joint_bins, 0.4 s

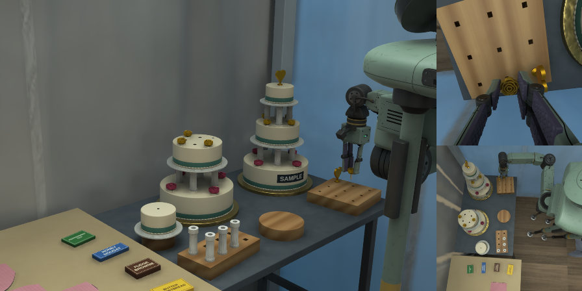R joints 86 93 -83 107 -85 95 -74, 632 -261 104, 0 0 -100, 100 8 0, 26. Torso joints 611. Base. Camera -648 1083 727, 81 -51 -30, -53 -85 2

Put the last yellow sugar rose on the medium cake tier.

96 143 141 130 147 135 166 52 128 128 128 128
